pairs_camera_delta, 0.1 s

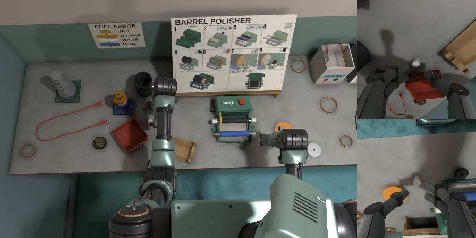R 362 79 1259, 0 6 100, -100 3 0, 32, tips 0 -25 145, 12 24 147, -12 24 146. L -113 -5 1294, -29 43 86, 29 89 -35, 32, tips 0 25 145, 12 -24 146, -12 -24 146. Base. Camera 1256, -1 -37 -93

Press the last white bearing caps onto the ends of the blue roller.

R: position x=+0 y=+2 z=+5 grip=-1 thumb thumb_x=+0 thumb_y=+0 thumb_z=+0 index index_x=+0 index_y=+0 index_z=+0 middle middle_x=+0 middle_y=+0 middle_z=+0 | L: position x=+0 y=+2 z=+6 grip=-1 thumb thumb_x=+0 thumb_y=-1 thumb_z=+0 index index_x=+0 index_y=+1 index_z=+0 middle middle_x=+0 middle_y=+1 middle_z=+0 | base forward=+0 left=+0 turn_left=+0.0
